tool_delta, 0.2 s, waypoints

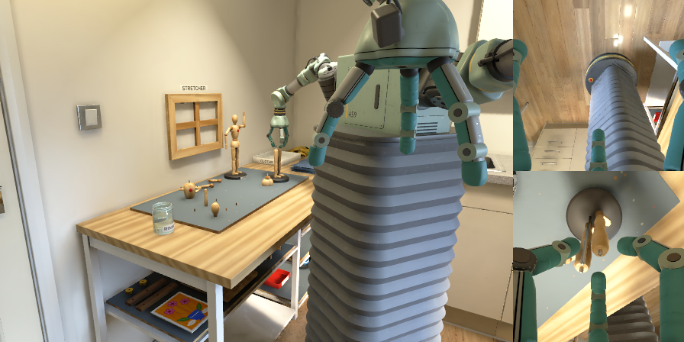R 117 279 1678, 0 100 0, 94 0 -35, 43, tips 0 -30 147, 26 15 147, -25 14 147. L 147 68 346, 1 100 0, -100 1 5, 142, tips 0 82 147, 71 -41 147, -71 -41 147. Base. Camera 475, 0 24 97, 100 0 0

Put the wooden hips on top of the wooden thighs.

R473513460501501513539t500481500i517509500m482510500 L501499500500500500500 B500500500
